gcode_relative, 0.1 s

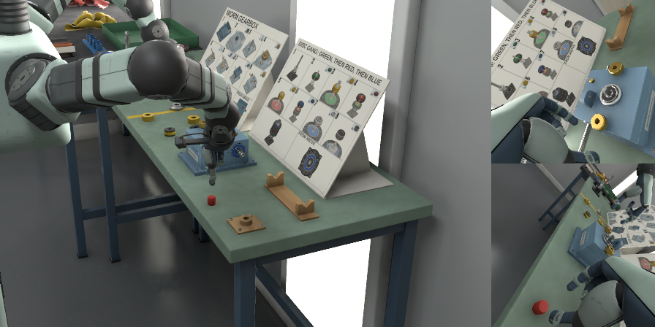R 405 -183 71, 0 0 -100, 25 97 0, 19, tips 13 17 105, 13 61 105, 5 37 62, -9 34 55. L 472 110 135, 0 0 -100, -89 46 0, 27, tips 12 -12 105, 13 -66 106, 5 -37 62, -8 -34 55. Base. Camera -51 -1400 695, 37 83 -42, 92 -40 1

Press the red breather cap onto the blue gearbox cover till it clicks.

T1 G91 G1 X0.0 Y0.0 Z0.0 A0.0 B0.0 C0.0 S18.4
T2 G91 G1 X-1.9 Y11.2 Z-2.0 A0.0 B0.0 C-3.9 S26.8
